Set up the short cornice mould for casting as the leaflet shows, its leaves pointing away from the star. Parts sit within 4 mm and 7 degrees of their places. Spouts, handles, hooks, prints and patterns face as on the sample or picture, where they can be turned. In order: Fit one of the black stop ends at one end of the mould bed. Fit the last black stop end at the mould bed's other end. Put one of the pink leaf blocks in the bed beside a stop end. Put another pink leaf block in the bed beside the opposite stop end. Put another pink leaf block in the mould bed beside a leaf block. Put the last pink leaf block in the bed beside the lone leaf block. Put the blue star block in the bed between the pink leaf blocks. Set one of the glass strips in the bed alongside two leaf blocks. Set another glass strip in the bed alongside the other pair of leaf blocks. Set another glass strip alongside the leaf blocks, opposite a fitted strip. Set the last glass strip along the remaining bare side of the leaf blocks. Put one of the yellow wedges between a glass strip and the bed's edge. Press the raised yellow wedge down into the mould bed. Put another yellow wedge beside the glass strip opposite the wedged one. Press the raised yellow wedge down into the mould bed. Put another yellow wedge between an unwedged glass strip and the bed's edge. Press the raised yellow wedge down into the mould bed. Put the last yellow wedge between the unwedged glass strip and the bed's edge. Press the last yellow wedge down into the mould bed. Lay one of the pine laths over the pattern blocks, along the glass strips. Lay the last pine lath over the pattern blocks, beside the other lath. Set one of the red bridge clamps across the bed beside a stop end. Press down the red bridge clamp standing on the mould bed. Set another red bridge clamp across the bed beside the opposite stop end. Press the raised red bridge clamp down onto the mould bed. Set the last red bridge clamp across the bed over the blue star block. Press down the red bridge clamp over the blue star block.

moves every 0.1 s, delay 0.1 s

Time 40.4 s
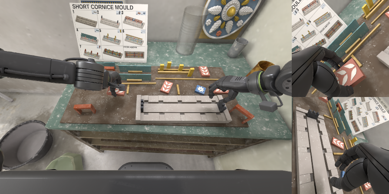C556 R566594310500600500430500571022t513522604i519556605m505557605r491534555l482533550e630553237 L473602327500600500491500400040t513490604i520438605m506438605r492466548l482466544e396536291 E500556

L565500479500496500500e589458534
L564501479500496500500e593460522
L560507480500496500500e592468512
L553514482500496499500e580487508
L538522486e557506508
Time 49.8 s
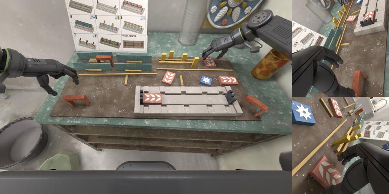C556 R584599375500597526400500501055t512505604i519573605m505573605r491534555l482533550e605549293 L437577310501600500429500429056t513495605i520427605m505427605r492466556l482467550e371551241 E500556

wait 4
L501499499
R501499499
hold
hold
L500500499
hold
R500503499
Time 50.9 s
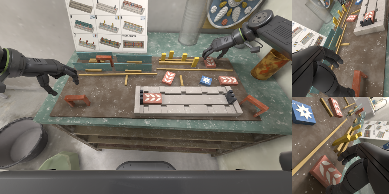C556 R584599375500597526400500501055t512505604i519573605m505573605r491534555l482533550e605549293 L437577310500600499429500429056t513495605i520427605m505427605r492466556l482467550e372551241 E500556

R500508498500500499500
R500512498
R500514498
R500511499500501500500
R500506499
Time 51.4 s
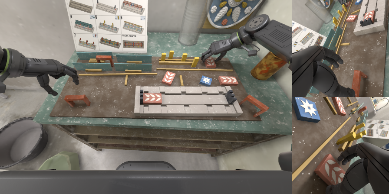C556 R584604375501597526400501501055t512505604i519573605m505573605r491534555l482533550e605551293 L437577310500600499429500429056t513495605i520427605m505427605r492466556l482467550e371551241 E500556

hold
hold
hold
Rt500506500i500494500m500495500
hold
Rt500506500m500495500
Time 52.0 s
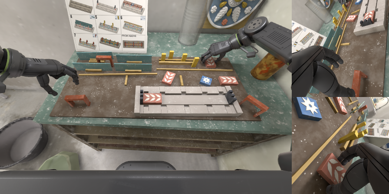C556 R584605375501597526400500502050t512508604i519570605m505571606r491534555l482533550e605552293 L437577310500600499429500429056t513495605i520427605m505427605r492466556l482467550e372551241 E500556

Rt500505500i500495500m500495500
Rt500504500i500495500m500495500
Rt500500501m500495500
Rt500503500i501500500m500499499
Rt501509499i500499500m500498499r500500499l501500499
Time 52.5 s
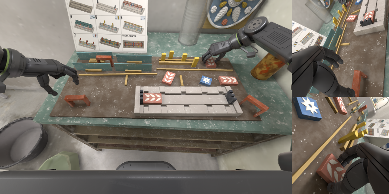C556 R584605375501597526400500502042t512510605i520565605m505565606r491534555l482533550e605552293 L437577310500600499429500429056t513495605i520427605m505427605r492466556l482467550e372551241 E500556

Rt501515498i500497500m500497499r500500497l501500498
Rt501513498i499495500m500495499
R500494499t501512498i499493499m500492498l501500498
R500484499i499492499r500500498l500500498
R500470499r500500498e500486500
